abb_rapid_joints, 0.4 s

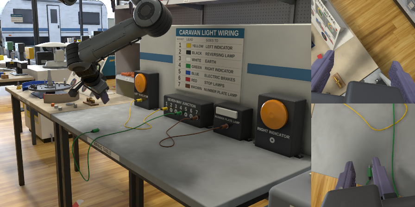R joints -23 43 -88 112 71 -17 47, 107 -147 959, 71 16 -69, -14 -92 -36, 30. L joints 65 -3 -24 52 5 -92 27, 777 150 1337, 46 22 -86, 28 -96 -10, 94. Torso joints 670. Base. Camera -988 -899 1229, 88 41 -22, 43 -90 1
T_ROB_R: MoveAbsJ [-22.9,42.9,-87.9,111.7,71.2,-16.9,46.6], vmax, fine, tool0;
T_ROB_R: g_MoveTo 30.4;
T_ROB_L: MoveAbsJ [65.3,-2.8,-23.7,51.7,4.9,-91.9,27.0], vmax, fine, tool0;
T_ROB_L: g_MoveTo 94.0;
Set_torso [669.6];
Set_base [0.0,0.0,0.0];

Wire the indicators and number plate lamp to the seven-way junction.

T_ROB_R: MoveAbsJ [-29.6,25.4,-76.4,100.3,70.5,-26.7,28.9], vmax, fine, tool0;
T_ROB_L: MoveAbsJ [65.3,-2.8,-23.8,51.8,5.0,-92.0,27.0], vmax, fine, tool0;
Set_torso [668.7];
Set_base [-0.1,0.0,0.0];
